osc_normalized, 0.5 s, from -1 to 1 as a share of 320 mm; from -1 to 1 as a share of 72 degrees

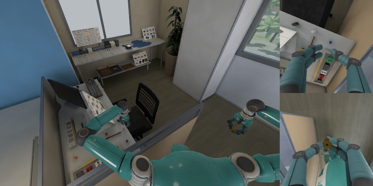R 279 -397 1100, 0 -1 -100, -86 -50 1, 14, tips 0 -16 145, 12 16 146, -12 15 146. L 433 353 977, 4 2 -100, -66 -75 -4, 20, tips 0 19 146, 12 -18 147, -12 -18 147. Base. Camera -131 223 1815, 75 0 -66, -2 -100 -3

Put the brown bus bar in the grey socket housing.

[0.000, 0.000, 0.000, 0.000, 0.000, 0.000, 1.00, 0.000, 0.000, 0.000, 0.000, 0.000, 0.000, 0.000, 0.000, 0.000, 0.027, 0.293, -0.243, 0.013, -0.003, -0.186, 0.68, 0.000, 0.000, 0.000, 0.000, 0.000, 0.000, 0.000, 0.000, 0.000, 0.000, 0.000, 0.000]
